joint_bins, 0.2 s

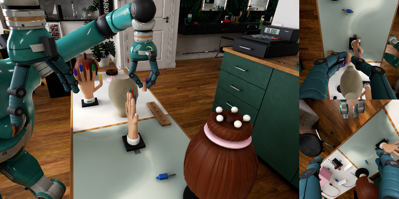R joints 156 55 -84 92 128 -102 -17, 436 -56 341, 0 0 -100, 0 100 0, 126, tips 0 -75 146, 12 74 147, -12 74 147. L joints 142 74 -88 86 -66 102 -98, 542 247 274, 1 0 -100, -79 -62 -1, 7, tips 0 12 144, 12 -12 146, -12 -13 146. Torso joints 347. Camera 749 -319 533, -27 84 -47, 95 32 2

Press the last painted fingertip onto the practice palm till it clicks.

128 128 128 128 128 128 128 255 128 128 128 128 128 128 128 128 128 129 118 132 134 133 126 147 0 128 128 128 128 128 128 128 128 128 128
